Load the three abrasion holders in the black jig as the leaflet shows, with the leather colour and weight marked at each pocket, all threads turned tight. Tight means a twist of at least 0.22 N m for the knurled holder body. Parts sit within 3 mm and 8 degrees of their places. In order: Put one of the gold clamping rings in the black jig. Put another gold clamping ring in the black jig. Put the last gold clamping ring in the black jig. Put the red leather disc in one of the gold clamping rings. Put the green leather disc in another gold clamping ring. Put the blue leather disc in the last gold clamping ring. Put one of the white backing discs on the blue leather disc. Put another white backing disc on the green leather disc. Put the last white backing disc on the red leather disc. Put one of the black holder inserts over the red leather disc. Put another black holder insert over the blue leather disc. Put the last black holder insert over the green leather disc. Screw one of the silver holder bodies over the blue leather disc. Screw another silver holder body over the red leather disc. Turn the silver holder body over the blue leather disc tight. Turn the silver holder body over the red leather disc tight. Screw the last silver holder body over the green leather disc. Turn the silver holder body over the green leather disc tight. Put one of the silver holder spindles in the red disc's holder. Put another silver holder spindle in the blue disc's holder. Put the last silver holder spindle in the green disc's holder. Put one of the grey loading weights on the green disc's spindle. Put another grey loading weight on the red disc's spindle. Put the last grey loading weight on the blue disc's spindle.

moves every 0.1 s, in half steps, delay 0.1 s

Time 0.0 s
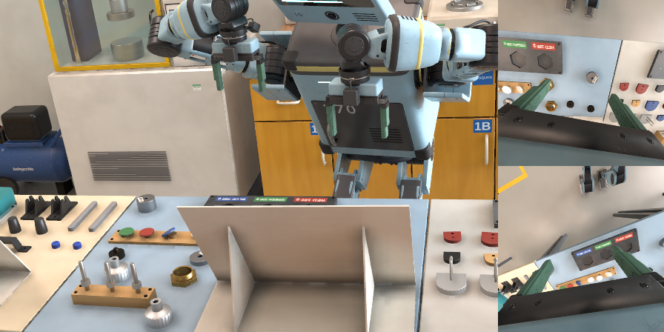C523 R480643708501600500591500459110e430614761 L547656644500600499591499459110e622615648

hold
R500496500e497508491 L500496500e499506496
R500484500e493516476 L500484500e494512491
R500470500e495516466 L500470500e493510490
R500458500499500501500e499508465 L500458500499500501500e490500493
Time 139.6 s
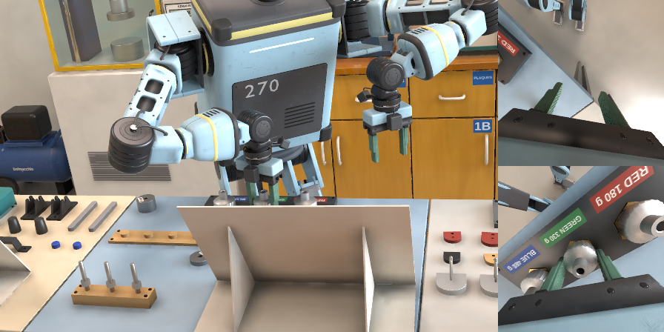C523 R487706663499600501566501425056e419642628 L569686674501600499594499533068e635609706

R504502501499610499500
R506502500499610499500e493530515
R506502500499608499500
R506502497499596499500
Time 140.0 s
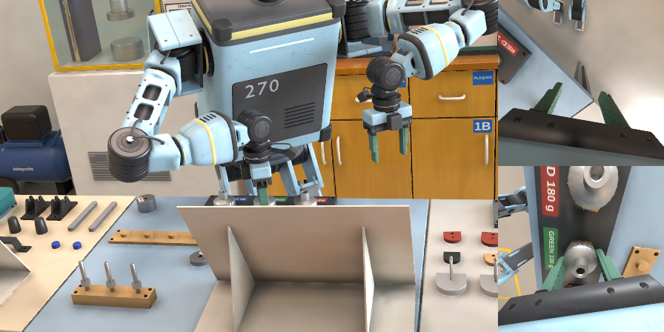C523 R487706664499600501490501401056e417649632 L569686674501600499594499533068e635609706

R506502497499580499500
R501500499500560500500
R500500500500542500500
R500502500499522501500
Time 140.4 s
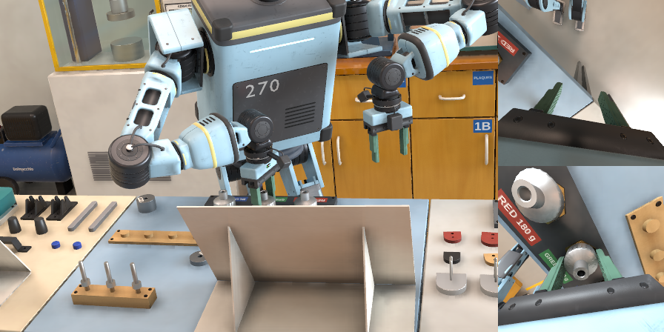C523 R488706664500600501441501419056e416653634 L569686674501600499594499533068e635609706

R500502500500508500500
hold
hold
R500502500500502500513
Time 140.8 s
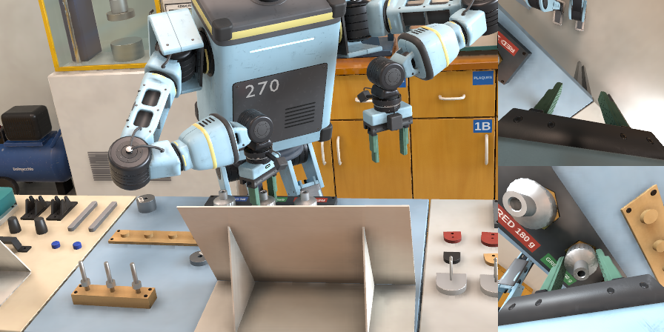C523 R488706664500600501437500422056e416653634 L569686674501600499594499533068e635609706

hold
hold
hold
R500488500
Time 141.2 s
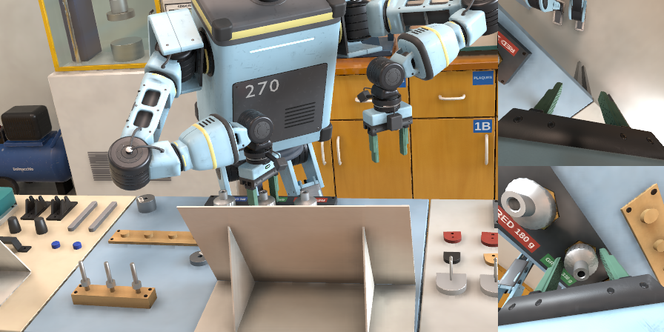C523 R488706664500600501437500423069e416654634 L569686674501600499594499533068e635609706

R499466501e506480489
R499444493500498500500
R496428479500492500500
R491434456501482501495
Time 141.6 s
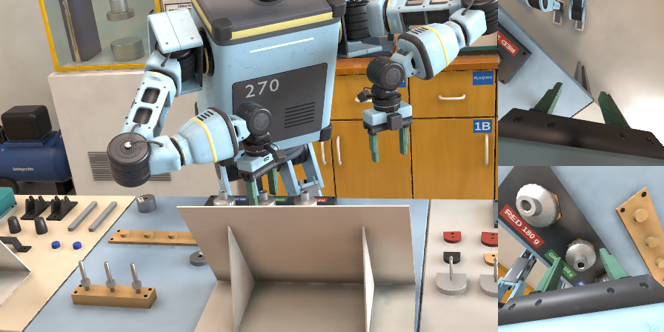C523 R487697662500600501437500422069e416647631 L569686674501600499594499533068e635609706

R482456428501472501500
R478476406500464500497
R476488398500460500500
R470492398500458500496
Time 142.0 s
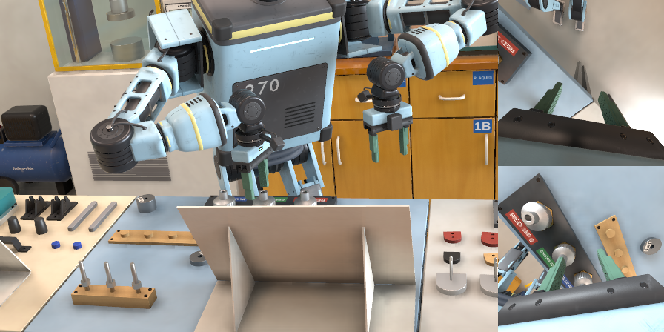C523 R483689646500600501457501410060e406637632 L569686674501600499594499533068e635609706

R466494399500456500500
R459494401500454500496
R452494405500454500500
R446494407499454499495e464472515
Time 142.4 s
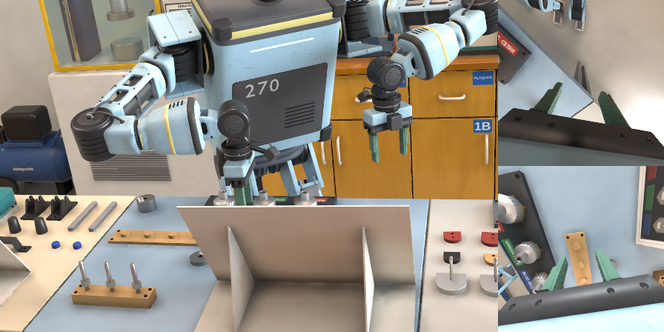C523 R475687623499600501488501401052e398632635 L569686674501600499594499533068e635609706

R440494413499454499500
R432494419500454500496
R426494424500454500500
R420494430500454500496
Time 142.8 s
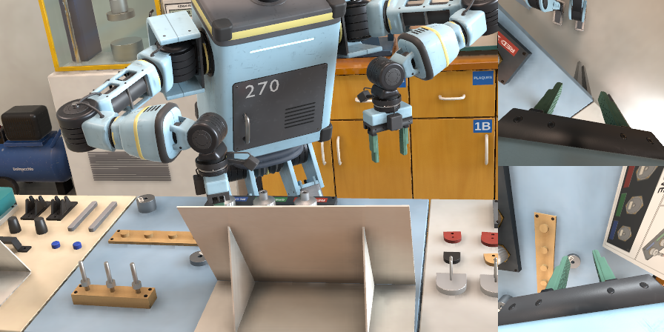C523 R461686605500600501523501403043e390627639 L569686674501600499594499533068e635609706

R416494437499454501500
R412494441497456500496
R409494447499456499500
R406496452500458500497
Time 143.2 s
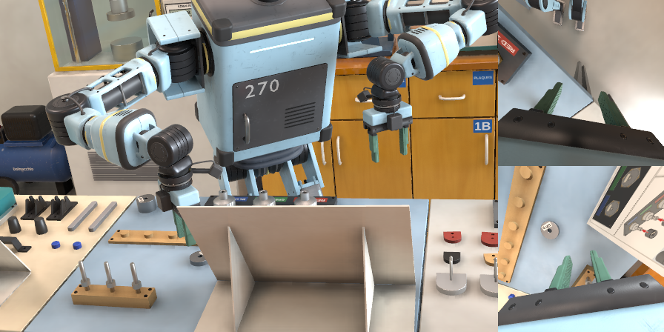C523 R442685591500600500554500416035e384625644 L569686674501600499594499533068e635609706

R404496456500458500500
R414496464500464500500
R435496474500472500500e490490510
R461498483499482501500e496492504
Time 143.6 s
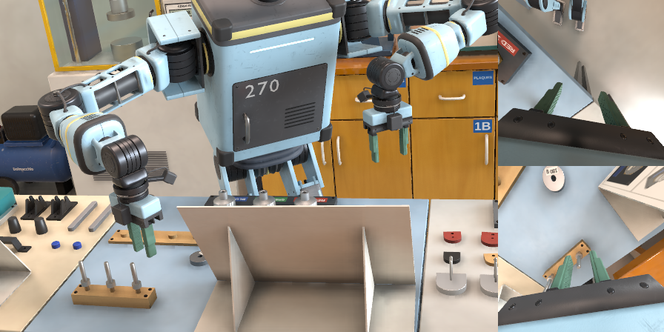C523 R422684582501600501575500434032e380623648 L569686674501600499594499533068e635609706

Re499496501
R497502500501498501497
hold
hold
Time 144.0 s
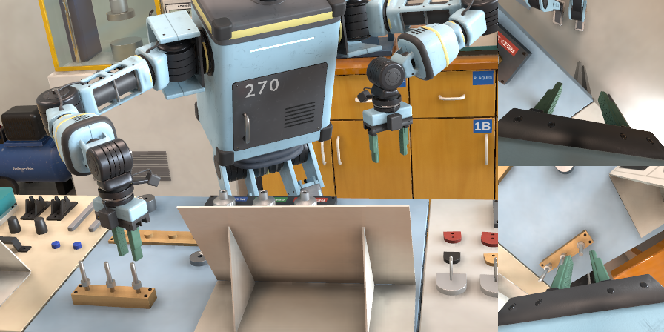C523 R419684581500600501579501439029e380623648 L569686674501600499594499533068e635609706

hold
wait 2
R500518497
R500536497
R499550499
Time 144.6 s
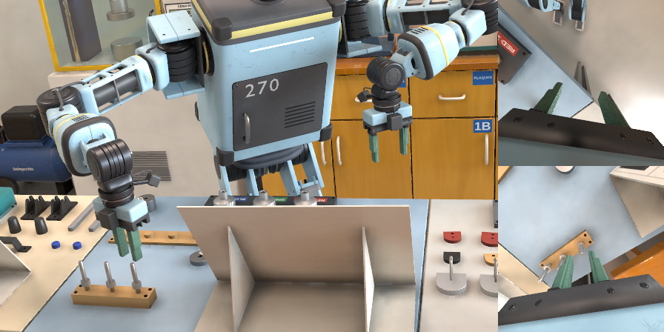C523 R419687581500600501579501439029e381624647 L569686674501600499594499533068e635609706

R499554499
R499548499
R499534499
R500518500
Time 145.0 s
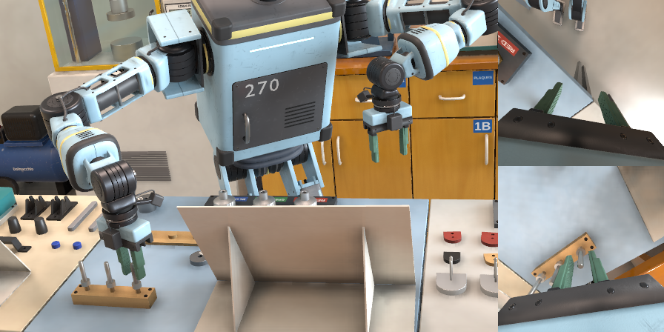C523 R418697580500600501579501439029e382627646 L569686674501600499594499533068e635609706

hold
R500500500
R500500500499502499471
hold
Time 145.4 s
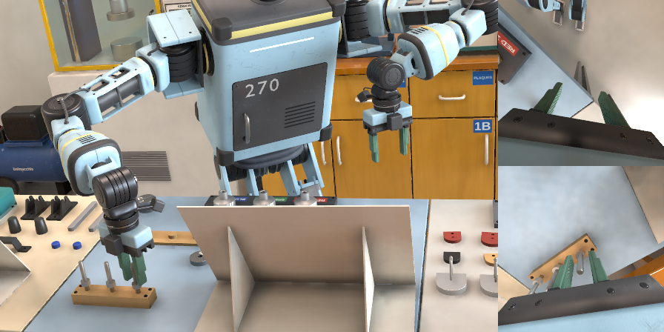C523 R418698580500600501579501439029e382627647 L569686674501600499594499533068e635609706

R500500500500500500500
hold
hold
hold
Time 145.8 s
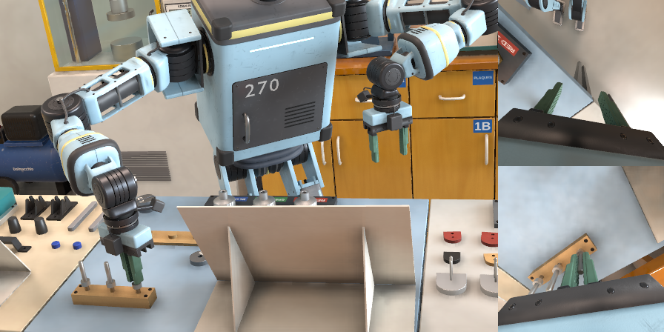C523 R418699581500600501579500438009e382627647 L569686674501600499594499533068e635609706

R500476500
R503454503
R522444520
R548450540
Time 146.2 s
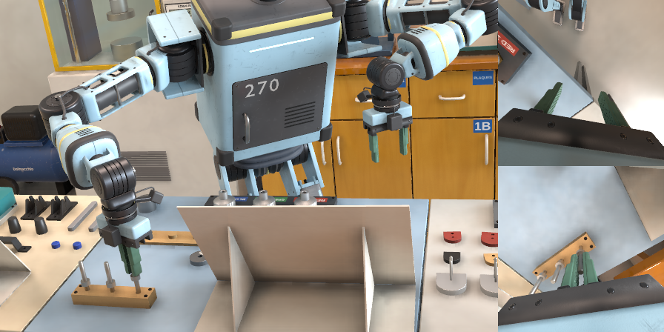C523 R420691582500600500579500438009e381625648 L569686674501600499594499533068e635609706

R567464555
R577480565
R583488567e506494492
R583492567
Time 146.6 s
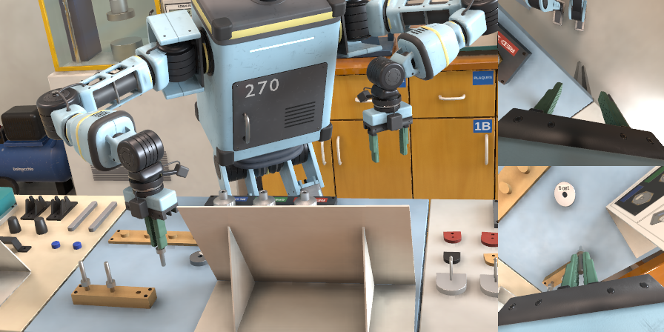C523 R437685595500600500579500438009e380623648 L569686674501600500594499533068e635609706

R584492569500500500500
R585492570
R585494570
R584494569
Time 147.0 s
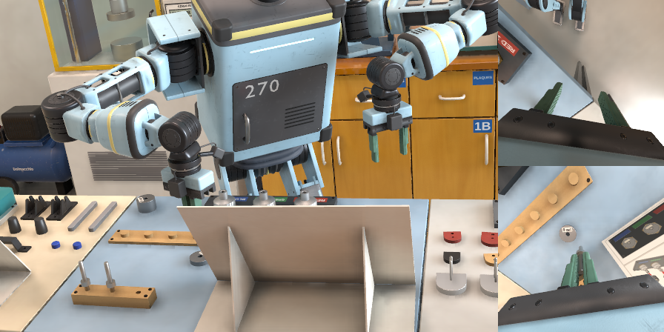C523 R456683610500600500579500438009e385625643 L569686674501600499594499533068e635609706

R584494569
R584494569
R585494567e567510457
R585494567e575508457
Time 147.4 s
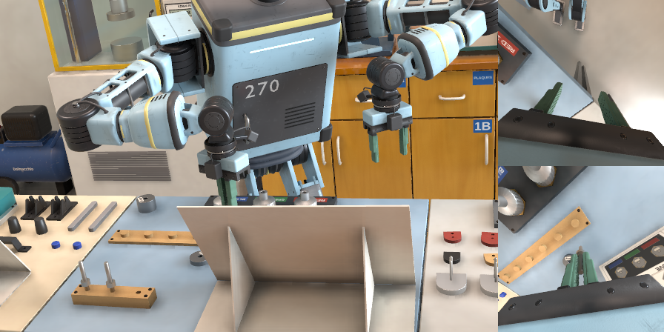C523 R474682625500600500579500438009e397628634 L569686674501600499594499533068e635609706

R584494569
R585494570
R585494570
R585492567
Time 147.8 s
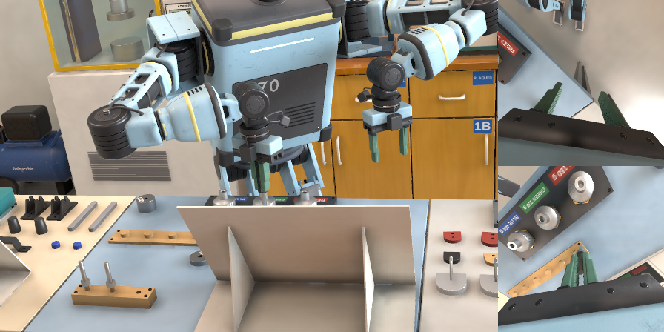C523 R493681641500600501579501438009e418632626 L569686674501600500594499533068e635609706

R584492566
R578492563
R566494553
R546496539
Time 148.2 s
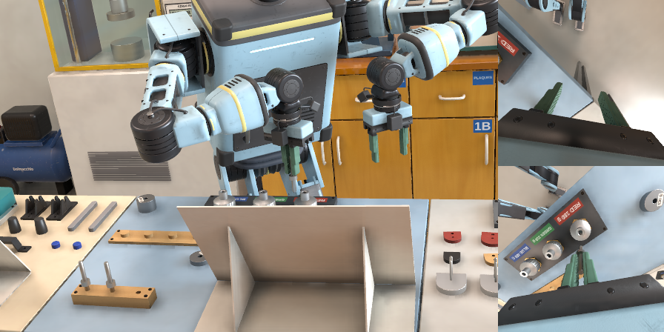C523 R510679654500600501579501438009e440634622 L569686674501600499594499533068e635609706

R522498520
hold
R500500500
hold
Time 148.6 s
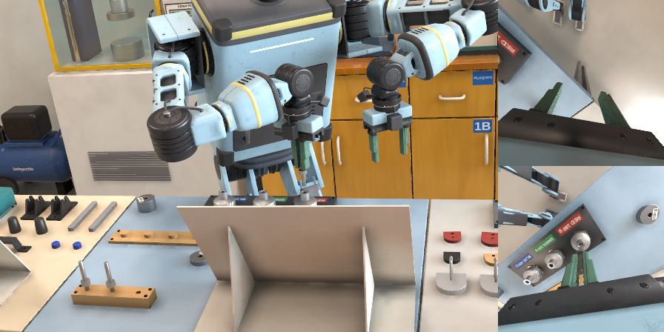C523 R513679657500600501579500438009e444634623 L569686674501600499594499533068e635609706

hold
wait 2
R499510499
R497520500
R497522500
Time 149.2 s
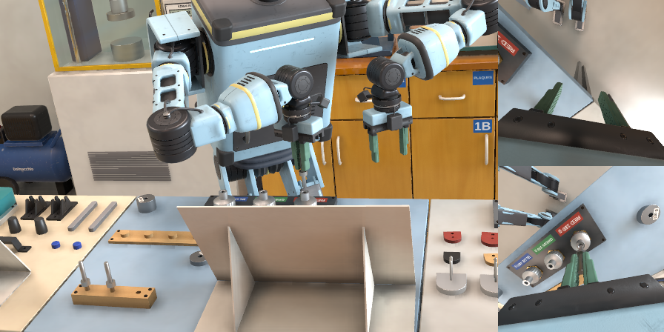C523 R513681657500600501579500438009e444635623 L569686674501600499594499533068e635609706

R500518500
R500516500
R500514500
R500508500
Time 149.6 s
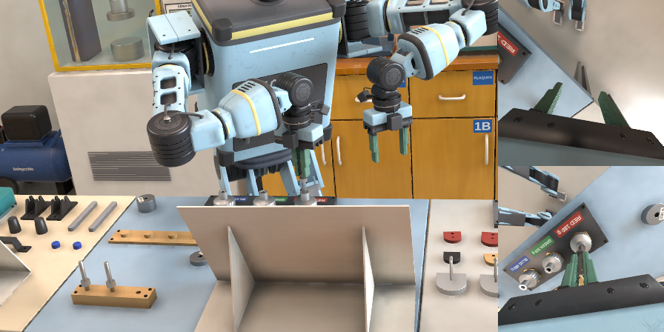C523 R513685657500600501579500438009e443638623 L569686674501600499594499533068e635609706

hold
hold
R500506500
R500512500
R500514500
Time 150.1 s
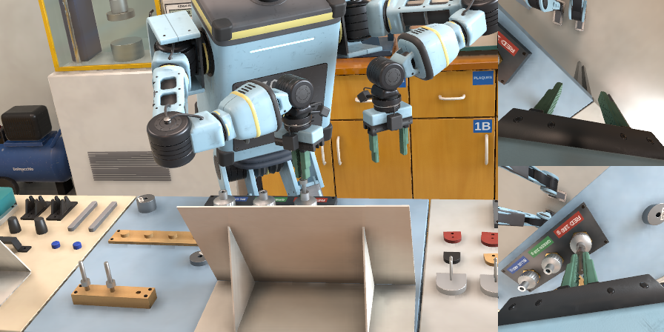C523 R513686657500600501579500438009e443638624 L569686674501600499594499533068e635609706

R500510500
hold
R500502500500500500521
hold
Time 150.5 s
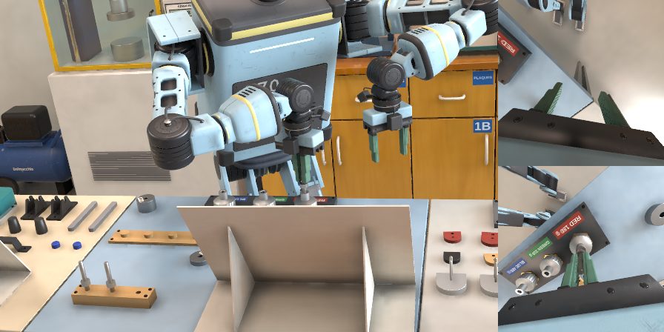C523 R513688657500600501579500438010e443639624 L569686674501600499594499533068e635609706

hold
hold
R500496500
R500478500
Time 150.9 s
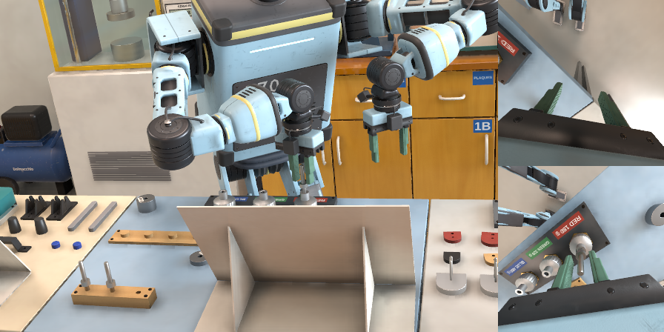C523 R513688657500600501579501438030e443639624 L569686674501600499594499533068e635609706

R499458496500498500503e503470492
R495450480500484500500
R486454460500468500504
R480480439501454501500
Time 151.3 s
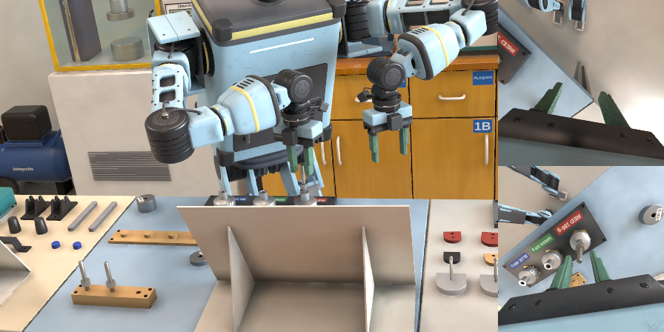C523 R512679654500600501584500445038e440632622 L569686674501600499594499533068e635609706

R475508423501442501505
R473524418500436500500
R471530416500434500505
R473532418500436500500
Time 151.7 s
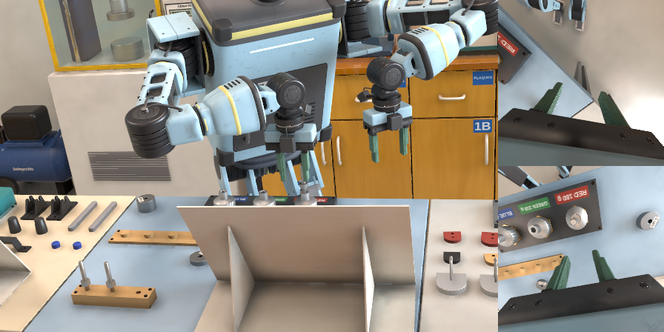C523 R506681637500600501599500486047e429631623 L569686674501600499594499533068e635609706

R474530419500438500503
R480524436500450500500
R485516456499464499500
R492508477499480499500
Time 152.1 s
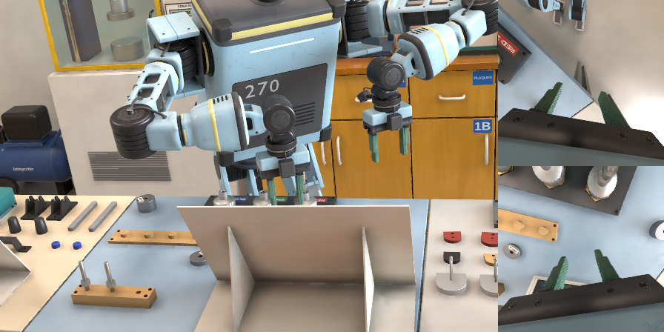C523 R501687622500600501596500527050e423631624 L569686674501600499594499533068e635609706

R499502493
hold
hold
hold
B500500499
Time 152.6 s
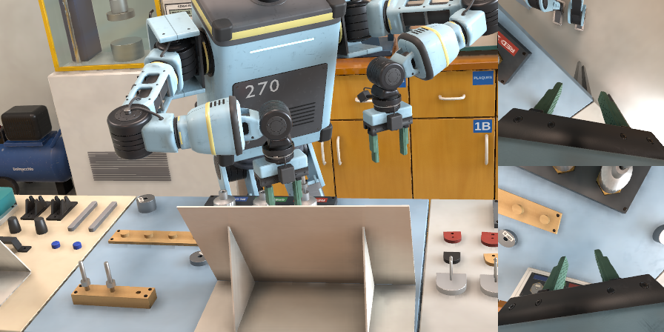C523 R500688620500600501595500532050e423631624 L569686674501600499594499533068e635609706

B499501493
B499503481
B498505467
B497506455
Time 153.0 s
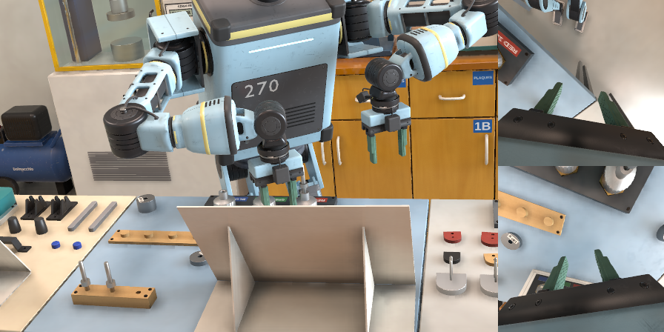C523 R495688620500600501596500527050e418631629 L566686671501600499596499528068e634609700

B496508444
B495509436
B495510430
B495510427
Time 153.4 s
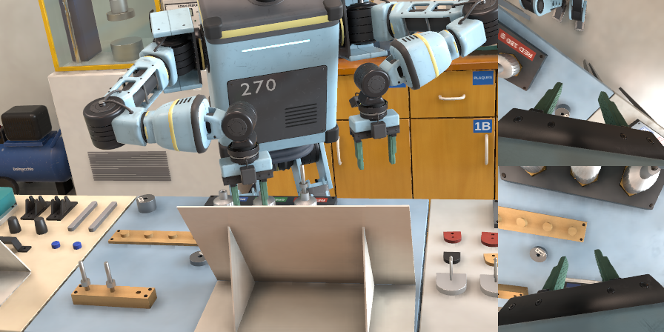C523 R476688626500600501600500508050e402631649 L556686662501600499600499510068e628609677

B495510427
B496510429
B496509434
B496508442
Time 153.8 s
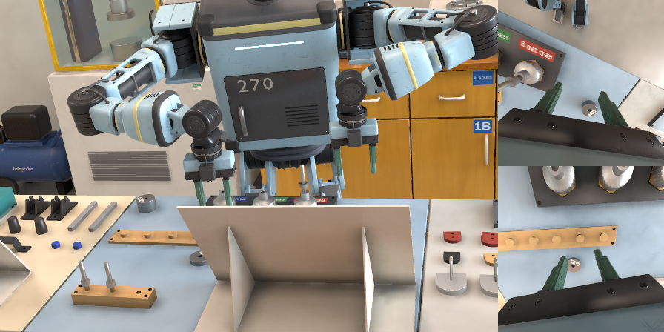C523 R457688636500600501599500487050e389631675 L542686655501600499599499488068e615609654

B496507451
B497506462
B498504475
B500501489
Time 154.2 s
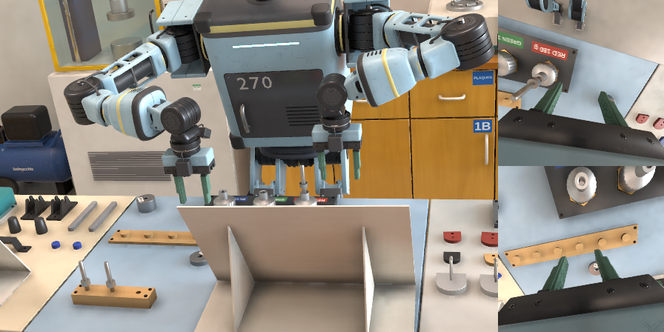C523 R447688644501600500597500475050e385631690 L534686652501600499597499476068e607609642

hold
hold
hold
hold
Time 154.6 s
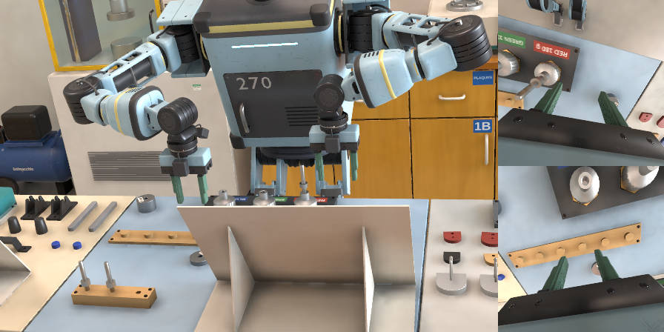C523 R446688644501600501597500474050e384631690 L533686651501600499597499476068e606609642

R483498483496504501497 L516506487500508500500
R462498464491508503495 L530516471500516500500
R443498444487512504500 L549524452500524500500
R429498430483516505496 L564530440500532500500
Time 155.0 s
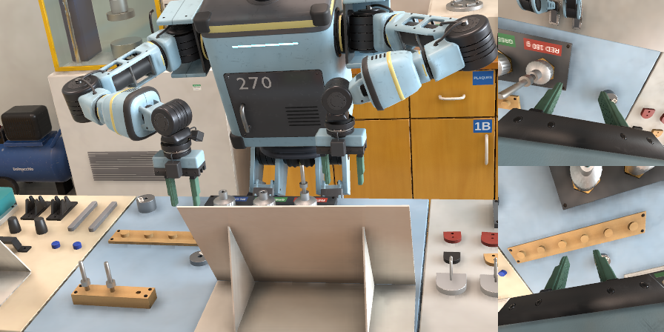C523 R439687637498600495595500469045e383630692 L540689645501600499594499465068e613611646

R420496421482518507500 L570534434500536500500
R417496421482518507497 L567532437500536500500e542506534
R417496421480518508500 L554526447500530500500e525500523
R417496421481518510497 L539518462500520500500
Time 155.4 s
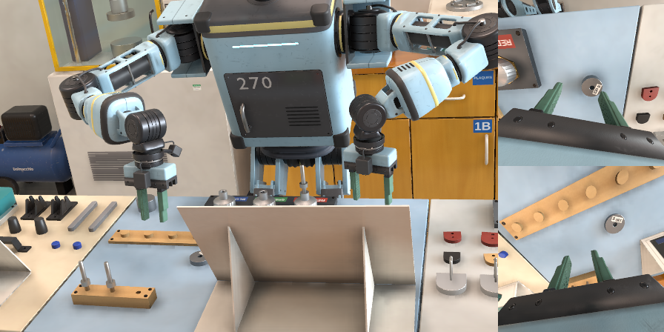C523 R421687620491598482590500456039e381629693 L554696632500600500582499443068e622612653

R419496420481518510500 L519508482499510499500
R419496420481518510496 L507504496
R417494421483518511500
R422494426483516511500 L500500500500500500500
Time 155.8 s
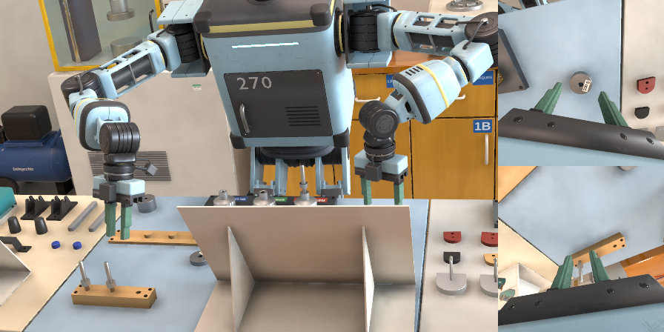C523 R402686603481594472583500444032e384628690 L556697630501600499579499439068e623613654

R437496441484514510500
R455498457490510507500
R478500477
R493500493497502503500
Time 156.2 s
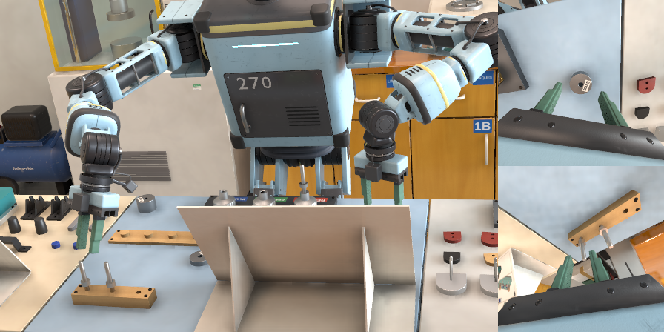C523 R392685593474591467579500438032e388628686 L556697630501600499579499439068e623613654

hold
hold
hold
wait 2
R497516491
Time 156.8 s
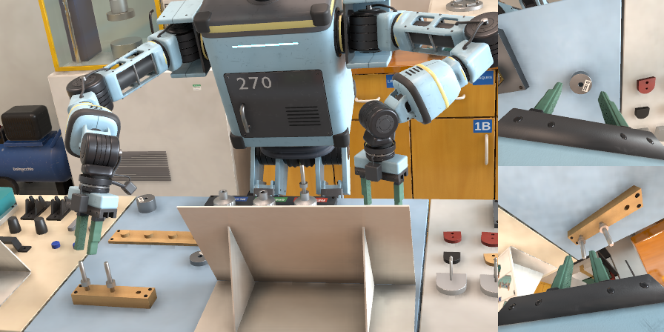C523 R392685593473590466579500438032e388628686 L556697630501600499579499439068e623613654

R492532483
R490546479 L500500500
R488548476
R490542481
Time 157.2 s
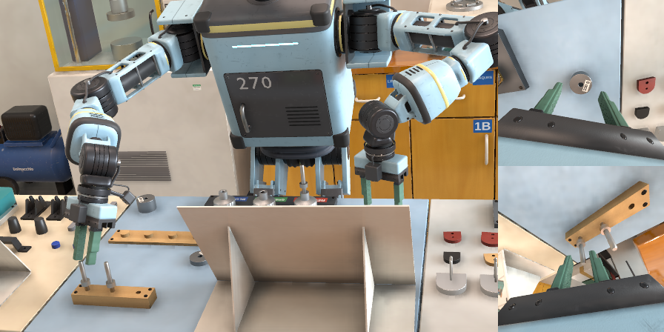C523 R390693589473590466578500438032e393632683 L556697630501600499579499439068e623613654

R490530487
R494516494
hold
hold
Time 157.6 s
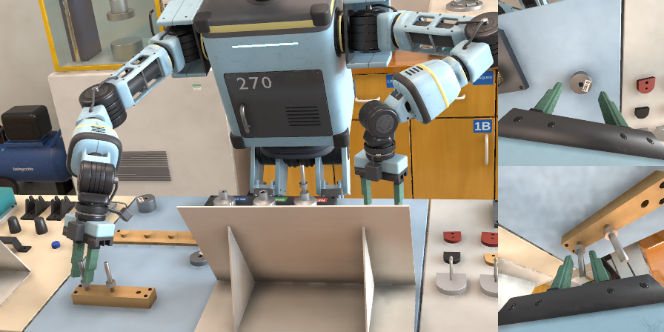C523 R388698587473590466579500438032e396634681 L556697630501600499579499439068e623613654

hold
R500500500500500500469
hold
hold
hold
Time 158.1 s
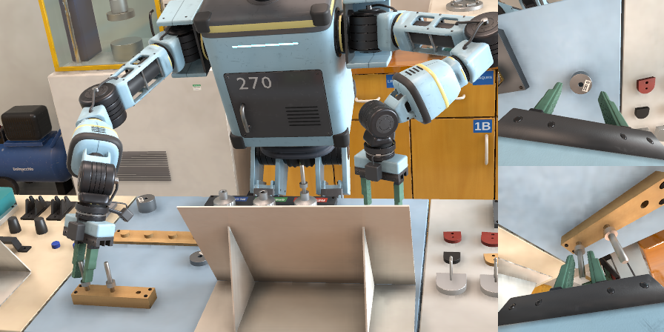C523 R388698587473590466579500438011e395634681 L556697630501600499579499439068e623613654

hold
hold
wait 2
R500478500
R503454503
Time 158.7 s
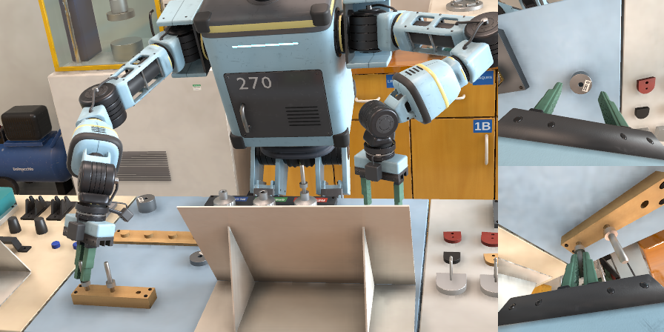C523 R388697587473590466579500438009e395633681 L556697630501600499579499439068e623613654

R520444523500504500500
R540448547500510500500
R554462567500516500500
R564476577501520499500
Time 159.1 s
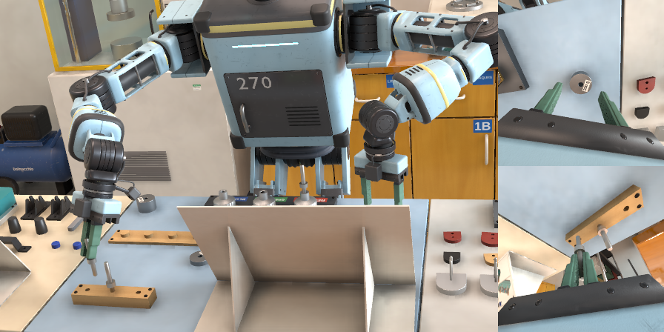C523 R396686596471590467574500433009e387628687 L556697630501600499579499439068e623613654

R568488581501520499500
R570492583501520501500
R571494584501522501500
R571494584501522499500
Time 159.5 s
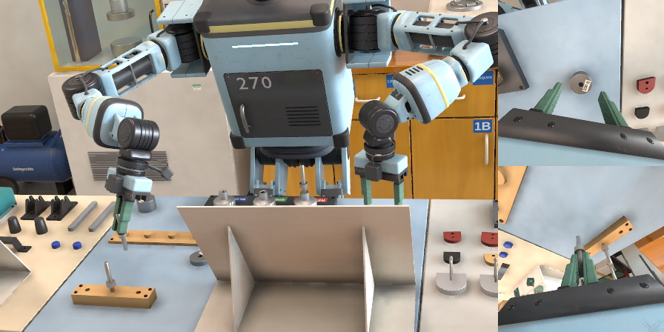C523 R412683614466590472563500422009e384628690 L556697630501600499579499439068e623613654

R571494584501520499500
R571494584501520501500
R571494584501522501500e516496482
R574494584501522499500e520472475
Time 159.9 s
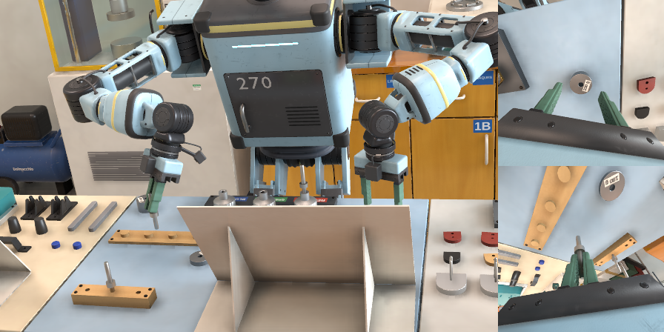C523 R427682632462590478550500414009e385629689 L556697630501600499579499439068e623613654

R574492584501520499500e527456468
R574492584501520501500e537450461
R573496586503522500500e547450457
R574494584501522499500e556444454
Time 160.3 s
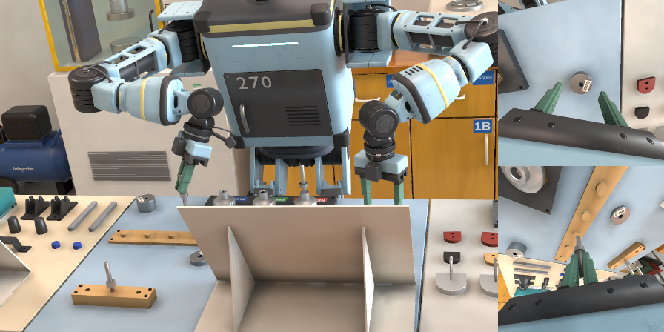C523 R443680650459590484537500407009e392619681 L556697630501600499579499439068e623612654

R574492584501520499500e567442454
R571492581501520501500e577440456
R557494567501516501500e568448467
R540498547501512499500e553462479
